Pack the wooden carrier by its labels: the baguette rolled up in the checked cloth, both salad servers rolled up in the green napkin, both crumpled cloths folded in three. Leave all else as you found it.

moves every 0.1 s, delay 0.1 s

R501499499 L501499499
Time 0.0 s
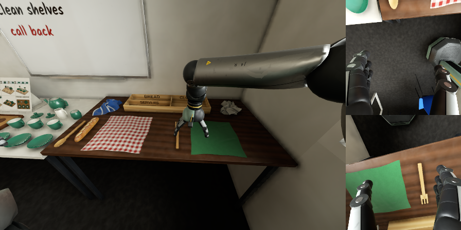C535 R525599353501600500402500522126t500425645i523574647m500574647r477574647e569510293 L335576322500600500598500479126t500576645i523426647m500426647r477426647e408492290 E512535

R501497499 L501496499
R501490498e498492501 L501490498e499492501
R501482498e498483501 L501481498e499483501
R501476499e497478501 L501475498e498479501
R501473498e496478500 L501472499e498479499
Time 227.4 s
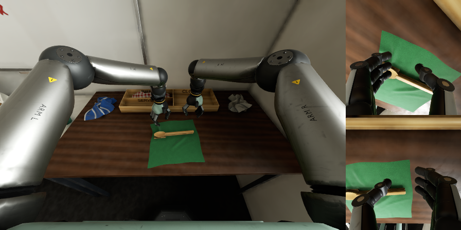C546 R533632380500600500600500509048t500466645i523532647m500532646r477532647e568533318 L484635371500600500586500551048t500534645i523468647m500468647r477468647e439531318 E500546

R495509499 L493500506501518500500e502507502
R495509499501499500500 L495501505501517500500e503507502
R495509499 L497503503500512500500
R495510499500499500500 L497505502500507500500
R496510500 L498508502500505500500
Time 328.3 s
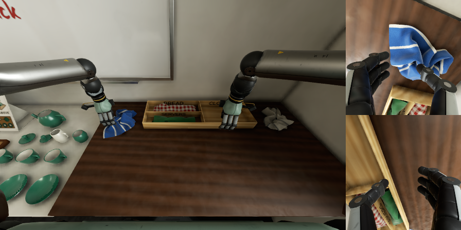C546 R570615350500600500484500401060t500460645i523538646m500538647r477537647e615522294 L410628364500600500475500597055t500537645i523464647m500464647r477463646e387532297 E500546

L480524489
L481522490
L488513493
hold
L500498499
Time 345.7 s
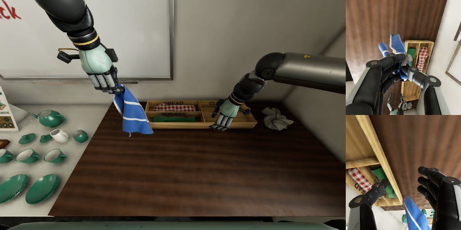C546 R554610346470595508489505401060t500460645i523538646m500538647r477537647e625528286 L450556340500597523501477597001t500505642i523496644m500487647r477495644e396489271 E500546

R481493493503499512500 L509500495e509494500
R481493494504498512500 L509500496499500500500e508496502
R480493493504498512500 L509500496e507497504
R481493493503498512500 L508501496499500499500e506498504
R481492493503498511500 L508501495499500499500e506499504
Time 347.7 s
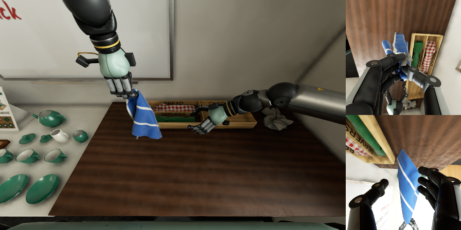C546 R526601338424563516492515402060t500460645i523538646m500538647r477537647e637543275 L463558336501599517501483599001t500505642i523496644m500487647r477495644e404485274 E500546

hold
hold
hold
hold
hold
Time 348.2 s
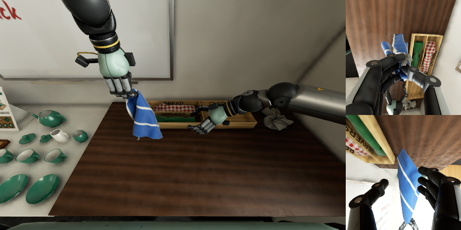C546 R526601338424563516492515402060t500460645i523538646m500538647r477537647e637543275 L463558336501599517501483599001t500505642i523496644m500487647r477495644e404485274 E500546

hold
hold
hold
hold
hold
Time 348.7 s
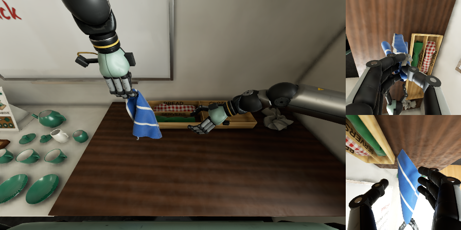C546 R526601338424563516492515402060t500460645i523538646m500538647r477537647e637543275 L463558336501599517501483599001t500505642i523496644m500487647r477495644e404485274 E500546

hold
hold
hold
hold
hold
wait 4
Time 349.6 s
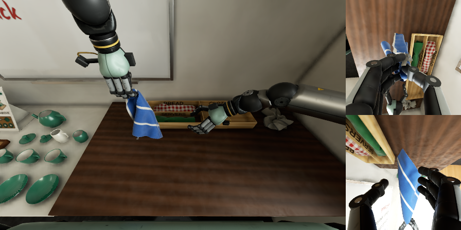C546 R526601338424563516492515402060t500460645i523538646m500538647r477537647e637543275 L463558336501599517501483599001t500505642i523496644m500487647r477495644e404485274 E500546

hold
hold
hold
hold
hold
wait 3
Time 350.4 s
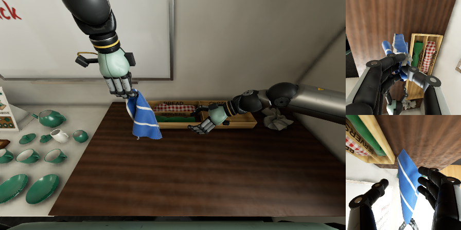C546 R526601338424563516492515402060t500460645i523538646m500538647r477537647e637543275 L463558336501599517501483599001t500505642i523496644m500487647r477495644e404485274 E500546

hold
hold
hold
hold
hold
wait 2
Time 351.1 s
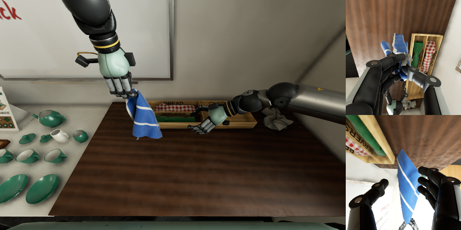C546 R526601338424563516492515402060t500460645i523538646m500538647r477537647e637543275 L463558336501599517501483599001t500505642i523496644m500487647r477495644e404485274 E500546

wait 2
B496495500
B490485500
B482473500
L506497495501500501500 B474463499
B468455499
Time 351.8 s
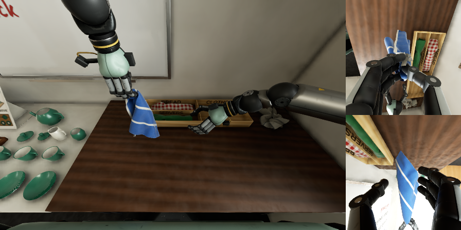C546 R527601337425564516492515401060t500460645i523538646m500538647r477537647e637543275 L463558335501599517501483599001t500505642i523496644m500487647r477495644e404485274 E500546

B466450499
B465448500
L499500501 B466451500
B469455499
B474462499
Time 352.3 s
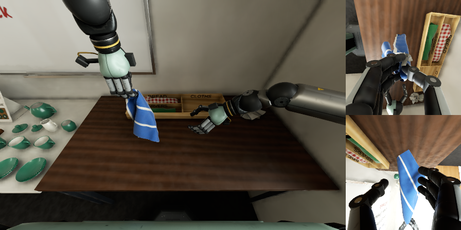C546 R526601338424563516492515402060t500460645i523538646m500538647r477537647e633543277 L463558336500598517501483598001t500505642i523496644m500487647r477495644e401485276 E500546

B479470500
B487482500
B494492500
hold
hold
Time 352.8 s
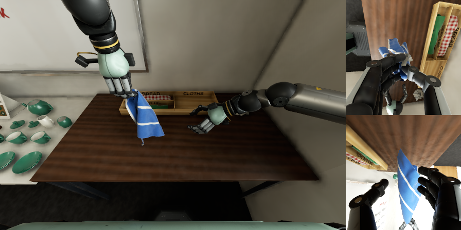C546 R525601339424563516492515402060t500460645i523538646m500538647r477537647e635543277 L462558336500598518501482598001t500505642i523496644m500487647r477495644e403485275 E500546

hold
hold
hold
L500499498
hold
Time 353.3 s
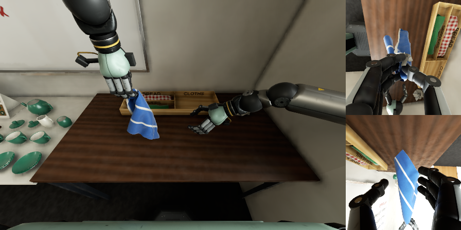C546 R526601338424563516492515402060t500460645i523538646m500538647r477537647e636543275 L463558336500598518501482598001t500505642i523496644m500487647r477495644e404485274 E500546

hold
hold
hold
hold
hold
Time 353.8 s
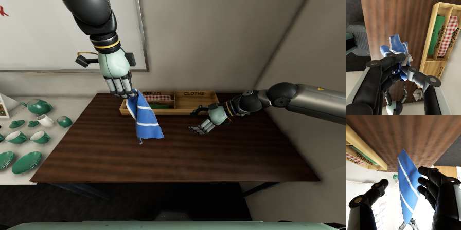C546 R526601338424563516492515402060t500460645i523538646m500538647r477537647e637543275 L463558336500598517501483598001t500505642i523496644m500487647r477495644e405485274 E500546

hold
hold
hold
hold
hold
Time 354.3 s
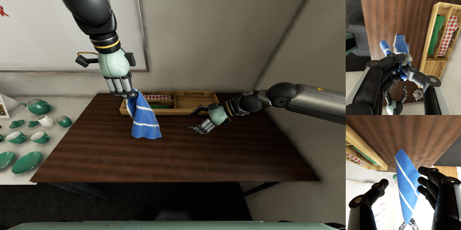C546 R526601338424563516492515402060t500460645i523538646m500538647r477537647e637543275 L463558336500598517501483598001t500505642i523496644m500487647r477495644e405485274 E500546

hold
hold
hold
hold
hold
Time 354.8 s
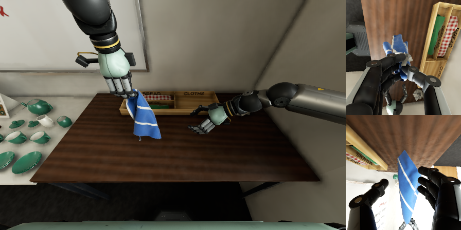C546 R526601338424563516492515402060t500460645i523538646m500538647r477537647e637543275 L463558336500598517501483598001t500505642i523496644m500487647r477495644e405485274 E500546

hold
hold
hold
hold
R497498499500504500500 L502499502500493499500
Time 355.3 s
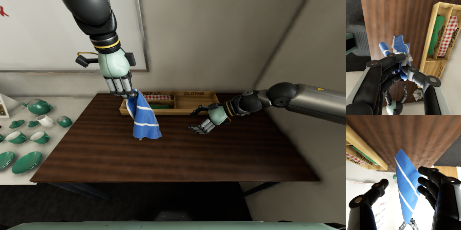C546 R526601338424563516492515402060t500460645i523538646m500538647r477537647e637543275 L463558336500598517501483598001t500505642i523496644m500487647r477495644e405485274 E500546

R495497500499507501500 L505498506500486498500
R495497501499508501500 L506497508499483498500
R495497501499509501500 L506498508499482498500e514496505
R495496500499509501500 L506498507500483498500e515493501
R494496499499509501500 L505497507500483498500e514496503
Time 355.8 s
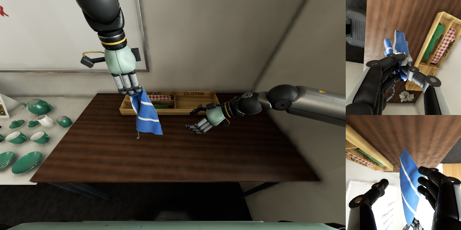C546 R524600339426562525478513403060t500460645i523538646m500538647r477537647e637544275 L466557339499599516474484595001t500505642i523496644m500487647r477495644e409484276 E500546

R494496500499509500500 L505497507500483497500e512500507
R494497501498508500500 L505498508499482497500
R494497501498508501500 L505498508499482497500
R494497501499509501500 L505498508500483498500i500502500e513498506
R494497500499509500500 L505498507500483498500e515495502
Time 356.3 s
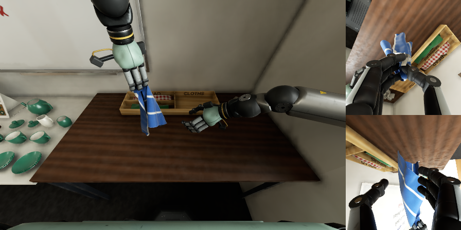C546 R521598340430562535463510408060t500460645i523538646m500538647r477537647e636543276 L469556344499599515444487582001t500505642i523496644m500487647r477495644e416483279 E500546

R494497499499509500500 L506497507500483498500t500491496e515497504
R494497499499509501500 L505498507500483497500e513501508
R494497501499508501500 L505498508500483497500
R494497501499508500500 L505498508499483498500t500490495m500512496r500504499
R493497501499509500500 L506498507499483498500e515501507
